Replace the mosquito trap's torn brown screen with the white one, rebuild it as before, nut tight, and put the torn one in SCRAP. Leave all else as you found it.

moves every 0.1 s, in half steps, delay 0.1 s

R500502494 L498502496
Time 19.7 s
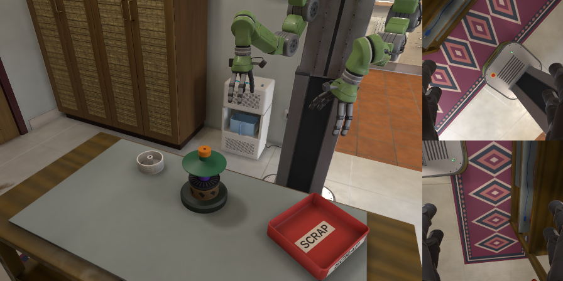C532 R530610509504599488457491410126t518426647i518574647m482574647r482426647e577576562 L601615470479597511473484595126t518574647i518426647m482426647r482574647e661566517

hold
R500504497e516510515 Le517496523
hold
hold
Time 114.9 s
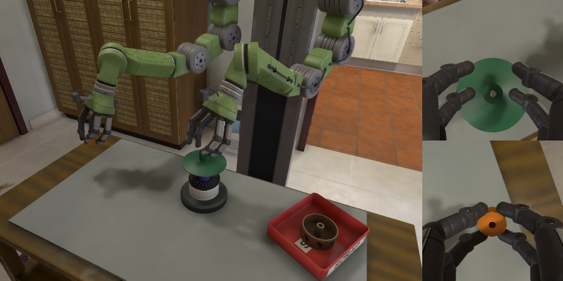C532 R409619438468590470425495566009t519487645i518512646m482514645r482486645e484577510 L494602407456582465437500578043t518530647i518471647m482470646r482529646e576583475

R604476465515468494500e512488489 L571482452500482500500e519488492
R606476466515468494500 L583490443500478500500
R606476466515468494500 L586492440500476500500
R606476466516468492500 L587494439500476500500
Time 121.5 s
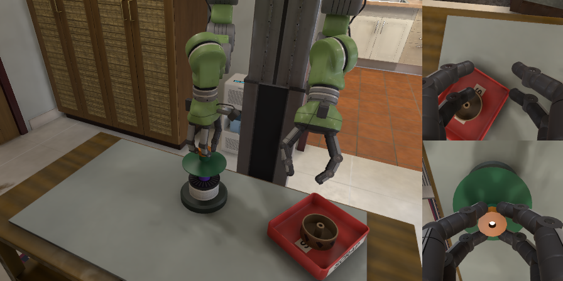C532 R496607409500600500446500416009t519488645i518512646m482514646r482486645e504569482 L549593367479582447407499536043t518530647i518471647m482470646r482529646e587579463

R500502503499528502500t500499500i500501500m500501500r500499500
Rt500499500
R500502503500500500500t500499500i500502500m500502500r500499500
Rt500498500i500502500m500502500r500498500
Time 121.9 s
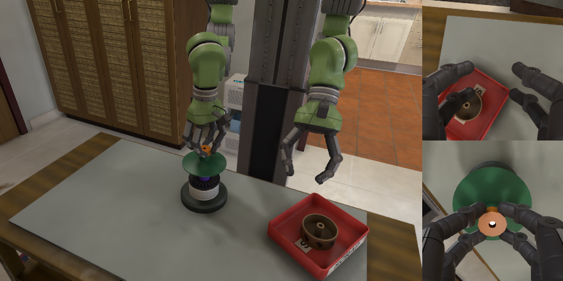C532 R496607409500600500422500437012t519486646i518514646m482515646r482485645e504571482 L549593367479582447407499536043t518530647i518471647m482470646r482529646e587579463

Rt500495500i500507500m500505500r500495500
Rt499493500i500509500m500507500r500492500
Rt499495501m500505501r500492501
R500502503500492500500i500503501r500497501
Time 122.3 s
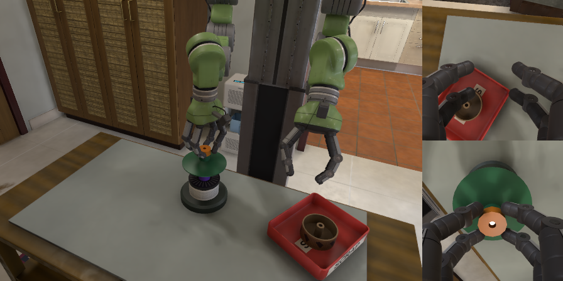C532 R496607409500600500422500437022t519481646i518519646m482520646r482480645e504571482 L549593367479582447407499536043t518530647i518471647m482470646r482529646e587579463

R500502503500454500500r500501501
R499500502500412500500
R500500503500390500500i500499500r500501500
R500502503500386500500
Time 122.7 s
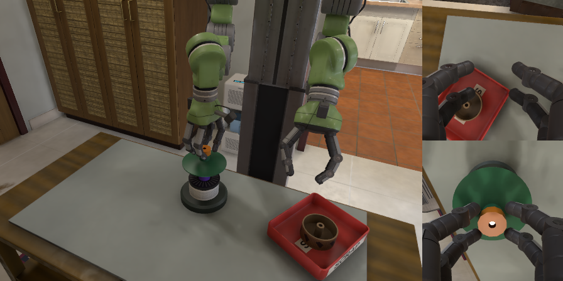C532 R496607409500600500446500416028t518479647i518523647m482522647r482478646e504569482 L549593367479582447407499536043t518530647i518471647m482470646r482529646e587579463

R500502503498384499500
R500500503500384500500
R500500503500386500500
R500500503500386500500
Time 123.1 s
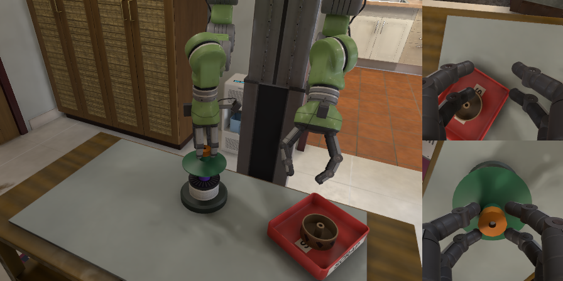C532 R496607409500600500526500403028t518479647i518522647m482522647r482478646e504566483 L549593367479582447407499536043t518530647i518471647m482470646r482529646e587579463

R499502502500384500500
R499502502500384500500
R500502503500386500500
R500500503500386500500
